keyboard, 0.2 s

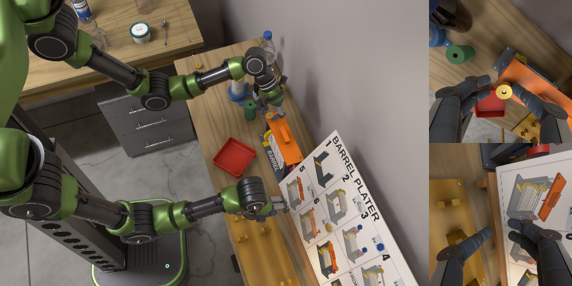R 116 1235 428, 62 77 18, 74 -64 21, 23, tips 0 -21 145, 12 20 146, -12 19 147. L 109 1190 770, 0 100 0, 72 0 -69, 33, tips 0 26 146, 12 -24 147, -12 -23 147. Base. Camera 1356, -6 87 48, 100 7 0

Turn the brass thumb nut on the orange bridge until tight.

R> a1 L> d5 f1 s9 q4 x2 B 0 0 -0.1
